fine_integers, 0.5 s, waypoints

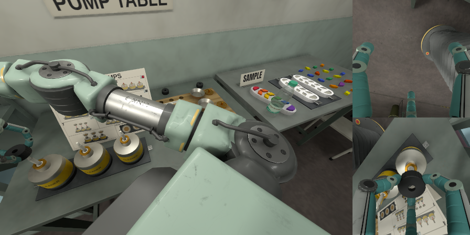R 576 114 198, 0 0 -100, 97 -24 0, 43, tips 0 -28 146, 26 16 146, -26 15 146. L 301 384 188, 0 0 -100, 33 -95 0, 142, tips 0 82 147, 71 -41 147, -71 -41 147. Base. Head -50 48. Camera 76 -57 567, 43 -52 -74, -77 -64 0
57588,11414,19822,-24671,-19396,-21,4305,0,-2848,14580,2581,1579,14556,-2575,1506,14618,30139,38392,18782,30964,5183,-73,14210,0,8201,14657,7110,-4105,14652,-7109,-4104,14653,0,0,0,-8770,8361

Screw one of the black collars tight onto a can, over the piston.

57386,11512,19150,-24676,-19400,-14,2813,0,377,12883,-1297,-735,11783,1404,-987,11664,30128,38427,18775,30969,5189,-70,14210,0,8202,14656,7110,-4105,14652,-7109,-4104,14653,4,4,1,-8768,8361
